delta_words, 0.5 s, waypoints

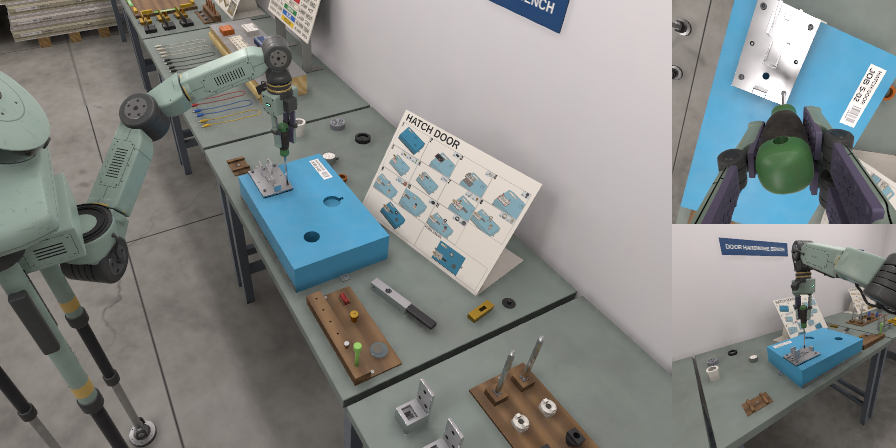R -147 778 1227, 0 100 0, 67 0 74, 31. Base. Camera 1042, 0 67 74, 100 0 0

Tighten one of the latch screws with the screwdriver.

R right 0 cw 67 close 30 B500500500
